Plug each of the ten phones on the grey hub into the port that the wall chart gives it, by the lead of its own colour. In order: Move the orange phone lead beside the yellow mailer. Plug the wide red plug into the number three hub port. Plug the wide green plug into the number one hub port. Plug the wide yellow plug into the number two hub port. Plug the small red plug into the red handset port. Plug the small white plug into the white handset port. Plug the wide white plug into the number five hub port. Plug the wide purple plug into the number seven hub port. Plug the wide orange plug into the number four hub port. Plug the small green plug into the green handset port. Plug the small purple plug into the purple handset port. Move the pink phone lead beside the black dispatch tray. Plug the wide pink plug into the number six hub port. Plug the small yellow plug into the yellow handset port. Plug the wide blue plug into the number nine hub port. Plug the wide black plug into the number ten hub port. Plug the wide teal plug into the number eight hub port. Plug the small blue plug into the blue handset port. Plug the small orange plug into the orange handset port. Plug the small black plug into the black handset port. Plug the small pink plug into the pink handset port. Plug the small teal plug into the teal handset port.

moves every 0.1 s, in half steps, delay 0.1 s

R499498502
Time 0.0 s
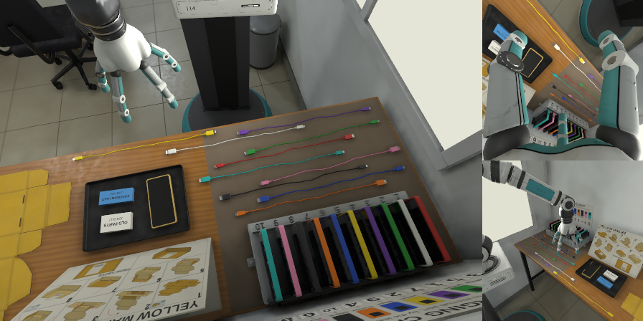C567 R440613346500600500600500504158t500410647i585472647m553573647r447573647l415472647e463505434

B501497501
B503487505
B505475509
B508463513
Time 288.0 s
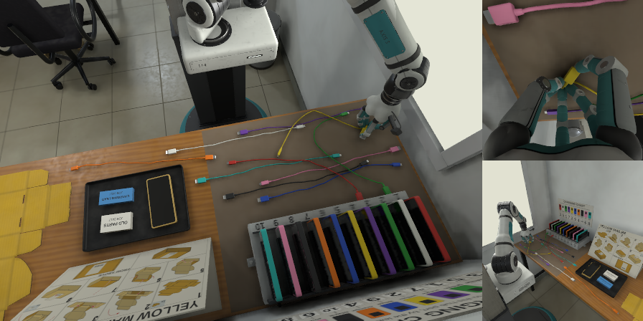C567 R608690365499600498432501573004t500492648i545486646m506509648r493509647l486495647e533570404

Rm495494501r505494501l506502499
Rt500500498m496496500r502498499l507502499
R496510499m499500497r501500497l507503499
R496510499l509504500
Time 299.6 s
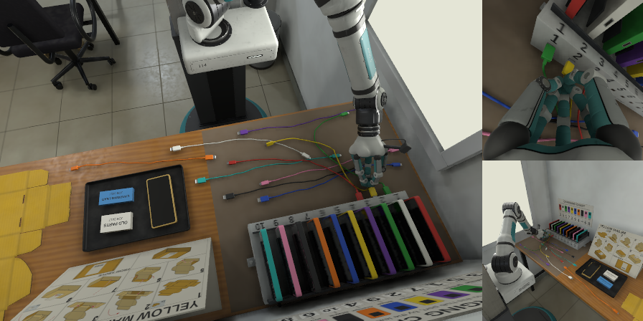C567 R596686312511562422402521504001t500490648i516494644m508502648r499507650l493498651e530572397

R494498501m489494495r506487493
R495498497t500508496i499502500m490496496r505488495l512504494
R498498492t500507496i500501500m491497496r504489495l511503495
Rt500508496m491496496l512504494
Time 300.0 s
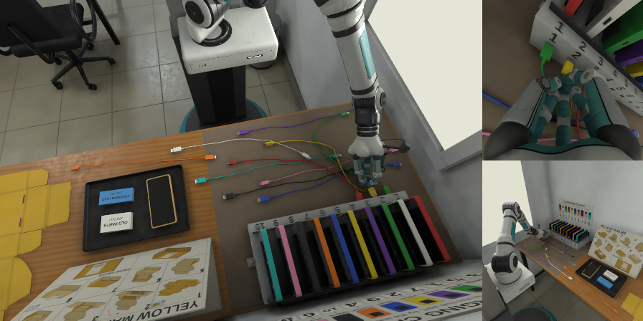C567 R595686311511562422402521504001t500490648i517493645m507501648r498508651l493498651e530572397

Rt500509495i498502498m491495495r506486493l514504493
R499496496
hold
Ri498502499
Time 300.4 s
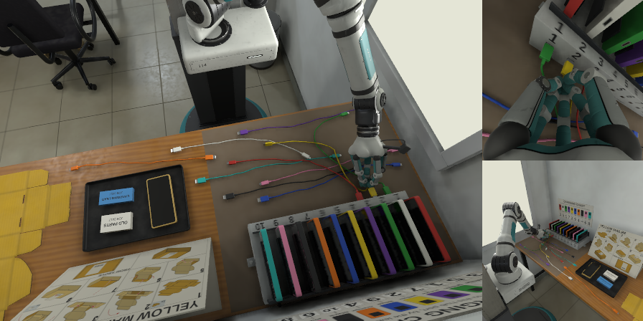C567 R595686311511562423402521504001t500490648i517493644m507501648r498508651l493499651e530572396

hold
hold
R497498503
R496498509
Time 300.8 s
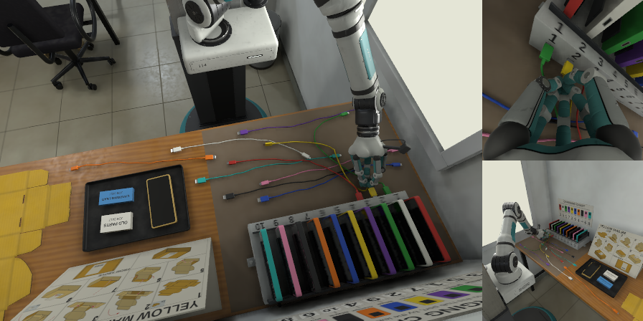C567 R595686311511562422402521504001t500490648i517493644m507501648r499508651l493499651e530572397

R498496509t500510495i497502499m490495495r506485493l515504493
hold
Rt500508496i500502500m492498497r504488495l511503495
hold
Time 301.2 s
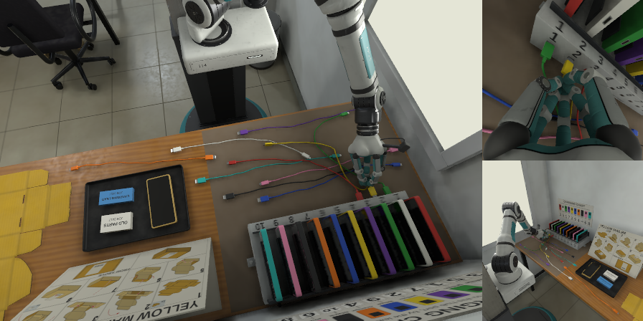C567 R595686312510562422402521504001t500490648i516493644m507501648r499508651l493499650e530571397

Rl511503495
R496498501
hold
hold
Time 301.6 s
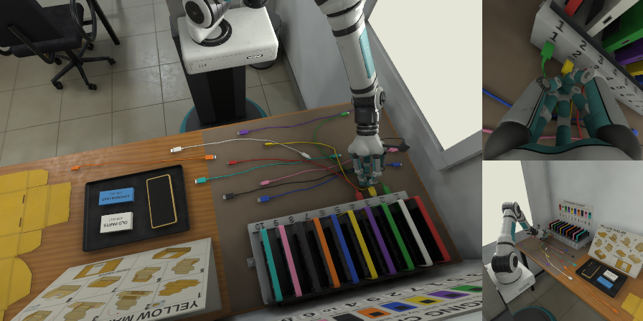C567 R595686312511562422402521504002t500489648i517493645m507501648r499508651l493499651e530571397

hold
hold
hold
R500498500
R499498496
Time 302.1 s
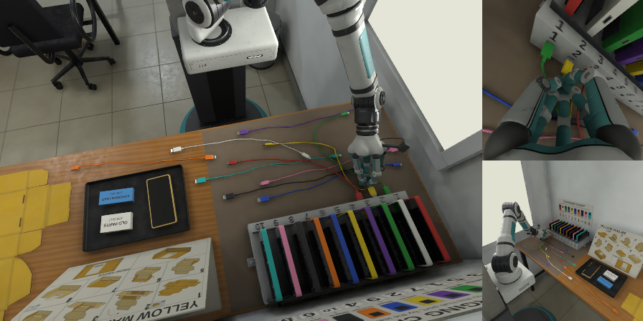C567 R595686312511562422402521504002t500489648i517493645m507501648r499508651l493499651e530572397

R499498494
R501496494
R501496494i498502499m491496496r505487494l513503494
R500498492t500509495i496502498m490495495r506486493l514504493
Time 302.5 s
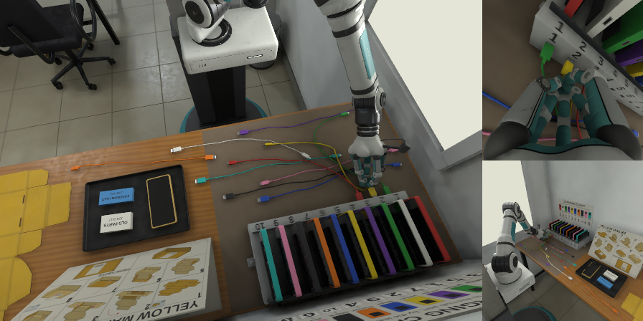C567 R595686311511562423402521504001t500490648i517493645m507501648r499508651l493499651e530572397

Rt500510494i495503498m490494494r507484492l516504492
Rt500509495i497502498m491496495r505486493l514504493
Ri498502499
hold
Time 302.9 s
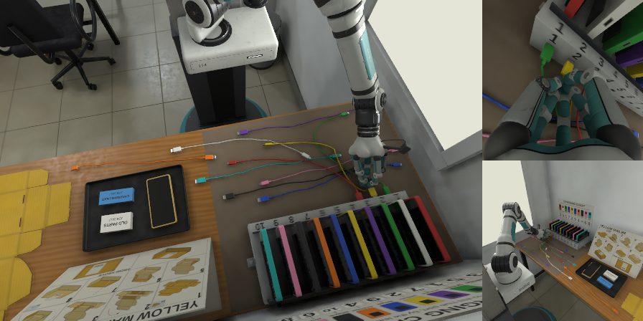C567 R595687311511562423402521504001t500490648i516493644m506501648r499508650l493499651e530572396

hold
R500496492
R500496490
R501496487
R501496487
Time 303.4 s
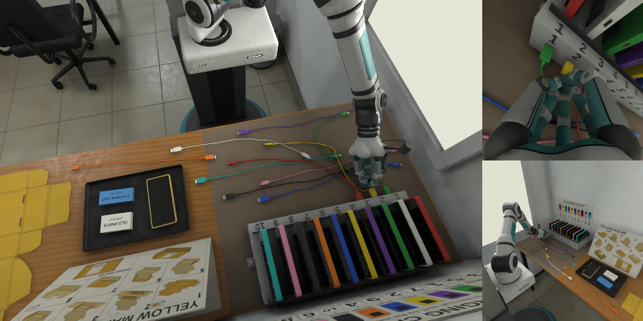C567 R596687310511562423402521503000t500490648i517493644m506501647r499508650l493499651e530572396

hold
hold
hold
R501496485
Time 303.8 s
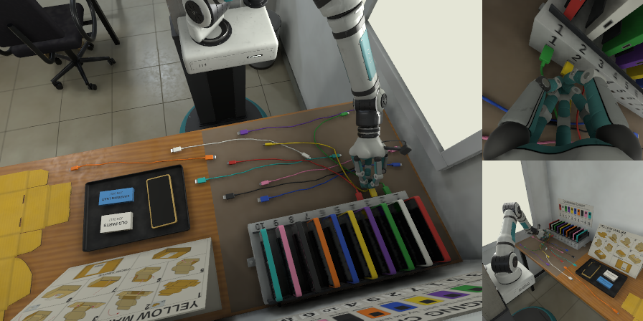C567 R596686310511563423402521503000t500490648i517493644m506501647r499508650l493499651e530573396

R500496484
R500496484
R501498487
R501496487
